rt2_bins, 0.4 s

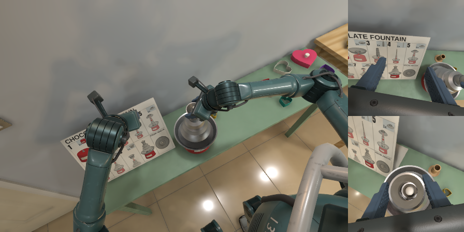R 529 7 311, 51 29 -81, 61 -79 9, 56. L 538 236 426, 63 -13 -77, -19 -98 1, 68. Base. Camera 183 171 918, 50 -13 -86, -44 -89 -13

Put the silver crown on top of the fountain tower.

0 131 124 122 133 133 128 138 128 128 128 128 128 128 97 128 128 128
